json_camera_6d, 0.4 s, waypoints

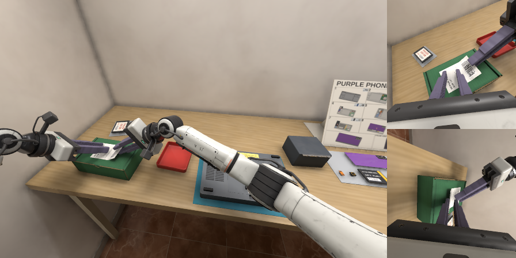R -280 75 568, -82 32 47, -53 -73 -43, 14. L -359 74 586, 37 16 91, 85 34 -40, 29. Base. Head -8 38. Camera 500, 0 -79 -61
{"right": {"position": [-0.280, 0.075, 0.568], "rotation": [-0.209, 0.601, -0.771, -0.530, -0.732, -0.427], "gripper": 0.014}, "left": {"position": [-0.359, 0.074, 0.586], "rotation": [0.379, -0.925, 0.013, 0.849, 0.342, -0.404], "gripper": 0.029}, "base": [0.000, 0.000, 0.000], "head": [-0.140, 0.662]}

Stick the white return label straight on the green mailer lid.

{"right": {"position": [-0.230, 0.079, 0.534], "rotation": [-0.203, 0.601, -0.773, -0.530, -0.731, -0.429], "gripper": 0.014}, "left": {"position": [-0.360, 0.076, 0.587], "rotation": [0.386, -0.922, 0.020, 0.848, 0.347, -0.401], "gripper": 0.029}, "base": [0.000, 0.000, 0.001], "head": [-0.141, 0.663]}
